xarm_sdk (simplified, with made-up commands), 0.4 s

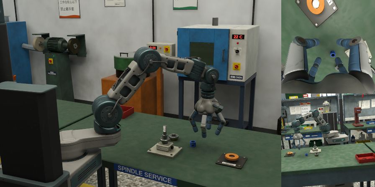R 447 -484 104, 3 1 -100, 1 100 1, 76, tips 0 -48 157, 47 0 157, 0 47 158, -48 0 158. Base. Camera -1013 -762 678, 89 37 -26, 37 -93 -2
arm.set_servo_cartesian([446.6, -483.9, 104.3, 179.2, 1.9, 179.6])
arm.set_gripper_position(404)
arm.move_thumb(0.0, -47.8, 157.4)
arm.move_index(47.4, 0.0, 157.2)
arm.move_middle(0.0, 47.5, 157.5)
arm.move_ring(-47.6, 0.0, 157.8)
base.move(0.0, 0.0, 0.0)

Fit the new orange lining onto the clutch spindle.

arm.set_servo_cartesian([393.6, -571.9, 89.5, 179.9, 0.3, 174.2])
arm.set_gripper_position(408)
arm.move_thumb(0.0, -48.1, 157.3)
arm.move_index(47.5, 0.0, 157.1)
arm.move_middle(0.0, 48.1, 157.4)
arm.move_ring(-47.7, 0.0, 157.8)
